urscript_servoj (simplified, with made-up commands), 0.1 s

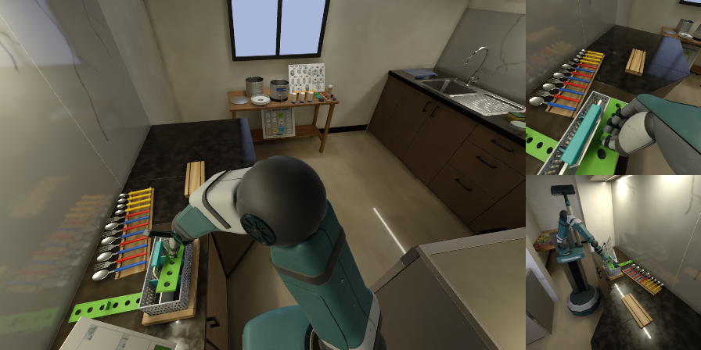R joints -51 23 120 10 63, 354 429 176, -34 44 -83, 93 2 -37, 3, tips 14 37 124, 24 54 125, 7 56 125. Torso joints 694. Base. Camera 22 165 820, 72 -7 -69, -10 -100 0
servoj([-0.8982, 0.4029, 2.0884, 0.1681, 1.1050])
rq_move(248)
set_thumb([0.014, 0.037, 0.124])
set_index([0.024, 0.054, 0.125])
set_middle([0.007, 0.056, 0.125])
set_torso([0.694])
set_base([0.000, 0.000, 0.0000])

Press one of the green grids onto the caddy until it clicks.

servoj([-0.8990, 0.4116, 2.0857, 0.1643, 1.1119])
rq_move(255)
set_thumb([0.016, 0.055, 0.118])
set_index([0.022, 0.046, 0.122])
set_middle([0.006, 0.045, 0.120])
set_base([0.000, 0.000, -0.0005])
